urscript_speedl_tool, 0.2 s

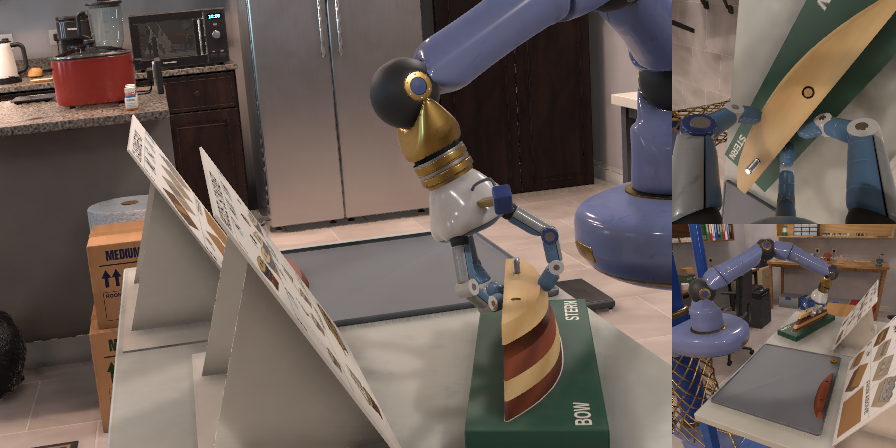R 163 345 1079, 40 91 -10, -90 41 13, 37, tips 0 -36 139, 16 15 131, -17 14 130. Base. Camera 441, -2 22 97, 100 9 0

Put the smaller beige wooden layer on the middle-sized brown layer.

speedl(in_tool([-0.004, 0.022, 0.040, 0.00, 0.00, 0.00]), a=5)
rq_move(216)
set_thumb([0.000, 0.000, 0.000])
set_index([0.000, 0.000, 0.000])
set_middle([0.000, 0.000, 0.000])
set_base([0.000, 0.000, 0.00])
